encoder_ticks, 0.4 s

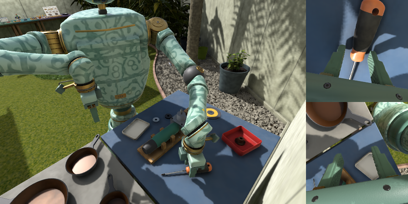R joints 109 35 -106 130 120 -92 24, 340 -117 185, 0 -1 -100, -99 -11 0, 51. L joints 65 19 -62 57 90 -105 -35, 585 188 23, 0 -1 -100, 99 -16 0, 42. Torso joints 348. Base. Camera 879 -20 585, -78 21 -58, 30 95 -5
3289,2446,840,3529,3411,1003,2323,51,2793,2266,1340,2699,3076,858,1652,42,348,0,0,2048

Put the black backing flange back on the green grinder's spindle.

3290,2446,840,3529,3410,1003,2324,51,2843,2318,1343,2835,3199,716,1797,42,348,0,0,2048
